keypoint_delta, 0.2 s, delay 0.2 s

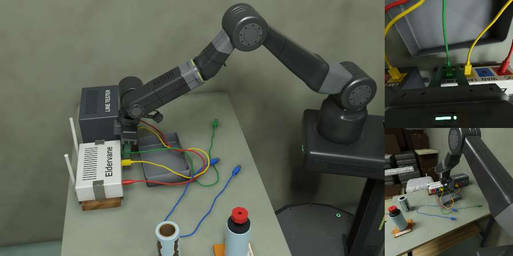R -215 882 1026, -17 99 -3, 16 0 -99, 31. Base. Camera 939, 0 61 79, 100 0 0

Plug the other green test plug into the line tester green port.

R504495501499500504500500496 B500500500
